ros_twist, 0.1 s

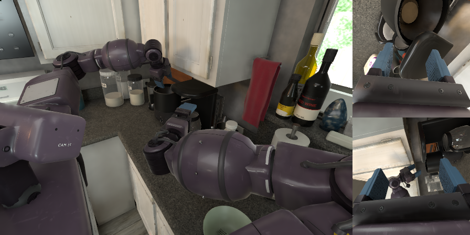R 456 104 403, 83 56 -3, -3 -2 -100, 94. L 577 483 404, 41 28 -87, 79 36 49, 62. Camera 174 -280 700, 45 73 -51, 85 -52 1

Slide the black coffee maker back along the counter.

right_twist: {linear: {x: 0.000, y: 0.000, z: 0.000}, angular: {x: 0.00, y: 0.00, z: 0.00}}
right_gripper: {position: 0.094}
left_twist: {linear: {x: 0.001, y: -0.088, z: -0.043}, angular: {x: 0.26, y: -0.63, z: -0.04}}
left_gripper: {position: 0.062}
